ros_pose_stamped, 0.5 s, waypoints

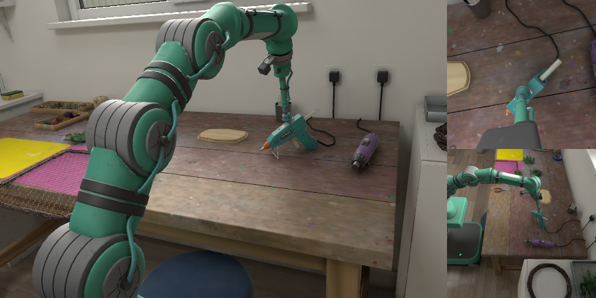R 834 -68 107, 31 3 -95, -3 -100 -4, 40. Camera -234 -370 478, 83 41 -38, 41 -91 -9
pose: {position: {x: 0.8342, y: -0.0678, z: 0.1074}, orientation: {x: -0.987, y: 0.016, z: -0.158, w: 0.016}}
gripper: {position: 0.0400}

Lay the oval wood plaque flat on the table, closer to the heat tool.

pose: {position: {x: 0.8365, y: -0.0110, z: 0.1343}, orientation: {x: -0.983, y: 0.076, z: -0.164, w: 0.038}}
